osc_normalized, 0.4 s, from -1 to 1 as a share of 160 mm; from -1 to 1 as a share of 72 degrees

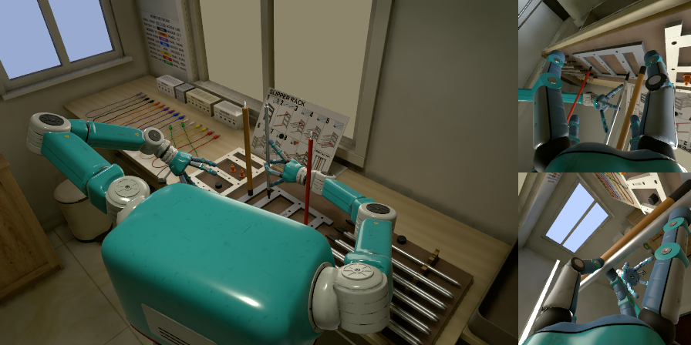R 555 169 193, 11 99 0, -99 11 0, 6, tips 0 -10 122, 94 0 110, 0 10 122, -94 0 111. L 378 321 191, 23 -72 -66, 9 69 -72, 126, tips 0 73 123, 73 0 123, 0 -73 123, -73 0 123. Base. Camera -363 -321 946, 69 40 -61, 48 -88 -3

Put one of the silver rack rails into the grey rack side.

[-0.001, -0.002, -0.059, 0.000, 0.000, 0.000, 1.00, 0.000, 0.000, 0.000, 0.000, 0.000, 0.000, 0.000, 0.000, 0.000, 0.000, 0.000, 0.000, 0.000, 0.000, 0.000, 0.000, 0.000, 0.000, -1.00, 0.000, 0.000, 0.000, 0.000, 0.000, 0.000, 0.000, 0.000, 0.000, 0.000, 0.000, 0.000, 0.000, 0.000, 0.000]
